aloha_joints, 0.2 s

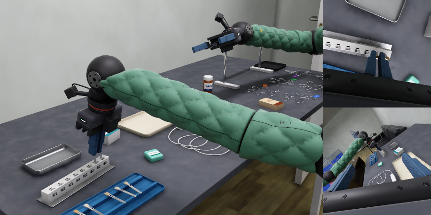R joints -43 59 42 136 -81 18 -5, 567 -456 244, 85 52 -7, 46 -80 -38, 110. L joints 68 3 -58 58 -124 87 -4, 995 -126 68, 17 -19 -97, -75 -66 0, 7. Torso joints 625. Camera 1044 716 495, -24 -90 -36, -97 26 -1
[1.191, 0.059, -1.005, 1.017, -2.171, 1.519, -0.065, 0.07, -0.746, 1.038, 0.734, 2.375, -1.413, 0.317, -0.093, 1.00, 0.625]

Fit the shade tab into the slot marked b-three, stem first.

[1.190, 0.060, -1.006, 1.016, -2.172, 1.517, -0.066, 0.00, -0.746, 1.039, 0.733, 2.374, -1.413, 0.317, -0.093, 1.00, 0.625]
